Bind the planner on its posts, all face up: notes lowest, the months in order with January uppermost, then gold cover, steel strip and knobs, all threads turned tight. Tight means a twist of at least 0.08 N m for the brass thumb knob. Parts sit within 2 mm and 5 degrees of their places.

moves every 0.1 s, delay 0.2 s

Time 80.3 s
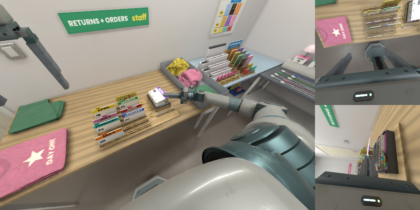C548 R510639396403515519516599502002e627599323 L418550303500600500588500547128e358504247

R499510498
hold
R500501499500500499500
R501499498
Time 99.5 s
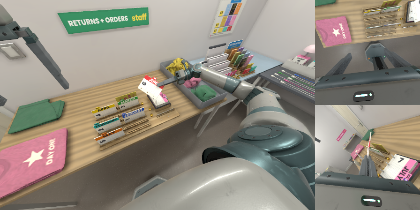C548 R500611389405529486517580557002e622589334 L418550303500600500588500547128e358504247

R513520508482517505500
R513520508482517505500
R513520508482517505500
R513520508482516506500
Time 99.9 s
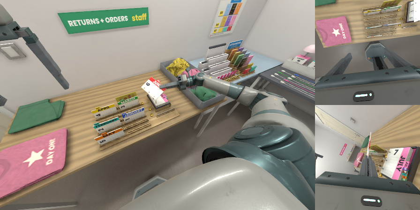C548 R503617392403522497519590538002e625591330 L418550303500600500588500547128e358504247

R513521508482516506500
R512521507484515505500
R508521505488511504500
R505520502493507502500
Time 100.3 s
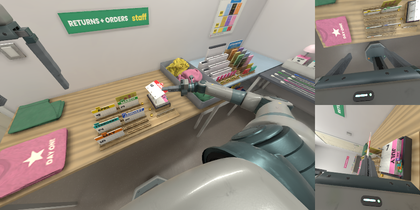C548 R508624395402517511519597516002e628593325 L418550303500600500588500547128e358504247

R502518501496503501500
R501513500
R500508499
hold
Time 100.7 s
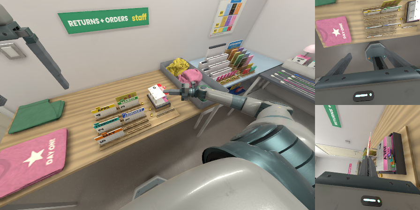C548 R510631396403516519516599503002e629597321 L418550303500600500588500547128e358504247

hold
hold
hold
hold
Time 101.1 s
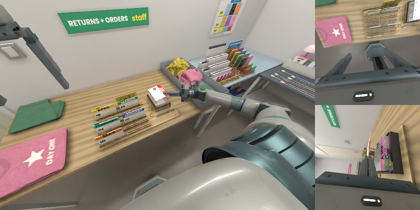C548 R510633396403516519517599502002e628598321 L418550303500600500588500547128e358504247

R499499498
R499501498501500500500
R499504498
R500508499
R500511499
R500511499
R500510499
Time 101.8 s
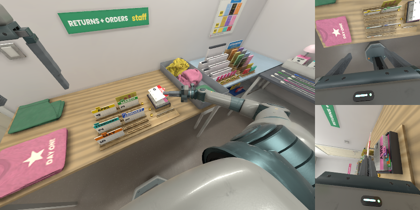C548 R510635396403516519517599503002e628599321 L418550303500600500588500547128e358504247

hold
hold
hold
hold
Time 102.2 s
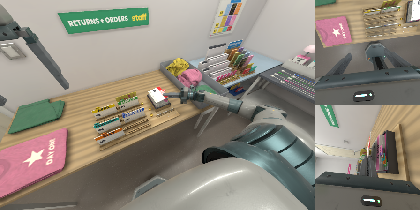C548 R510638396403515519516599503002e627602321 L418550303500600500588500547128e358504247

R500506498
R500513499500500500510
R500513499
R499508499
hold
